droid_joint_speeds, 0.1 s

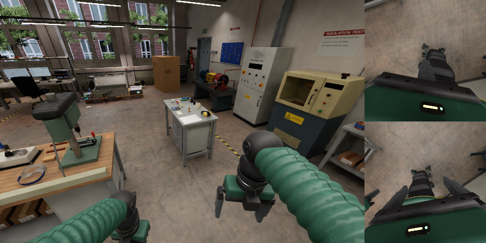R joints 7 -7 16 101 2 86 9, 362 -136 1368, 0 0 -100, 0 -100 0, 110. L joints -2 -8 -2 138 0 50 1, 314 195 1183, 0 0 -100, 0 -100 0, 0. Torso joints 802. Base. Head 6 29. Camera 120 9 1816, 87 9 -48, 10 -99 0

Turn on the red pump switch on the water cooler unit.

[0.00, -0.04, -0.01, 0.03, 0.01, 0.00, -0.01, 0.00, 0.00, -0.04, 0.01, 0.03, 0.00, 0.00, 0.01, 1.00, 0.000, 0.253, 0.002, 0.12, 0.00, 0.00]
